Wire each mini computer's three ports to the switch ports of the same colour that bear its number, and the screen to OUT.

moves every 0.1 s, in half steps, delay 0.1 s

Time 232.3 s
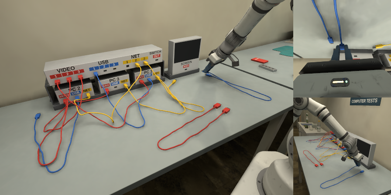C532 R581591462469585543420501441015e591487362

R476404486500502500500
R450416472500504500500
R424438458500504500500
R412462448500504500500
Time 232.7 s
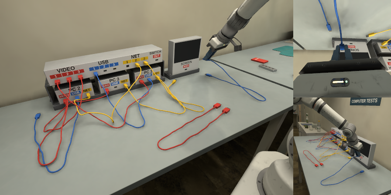C532 R577572459470585543419501442015e588480352

R404482444500504500500
R402490442500504500500
R402494444500504502500
R402498444500504502500
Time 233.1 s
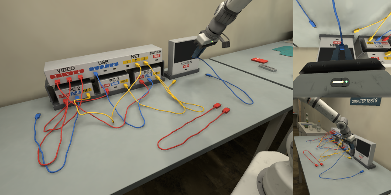C532 R558567449471585544417501444015e581474341

R402500442498504500500
R400500442498504500500
R402500442500504500500
R402500444500504502500
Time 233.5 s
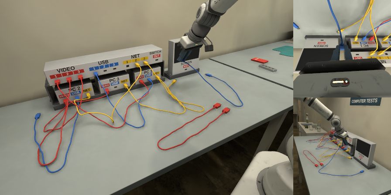C532 R538566438473585545415501447015e575471333

R402500442500504502500
R402498442500504500500
R402498442500506500500
R402500442
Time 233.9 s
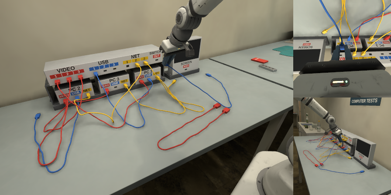C532 R518566427474585546414501450015e569470328

R402502444500506502500
R402506442
R402510442500506502500
R404518444
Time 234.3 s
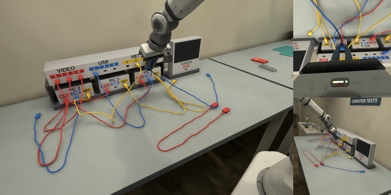C532 R498567415476585547412501453015e563471325

R408532446498504500500
R414546450498504500500
R426564466
R438576482500502502500
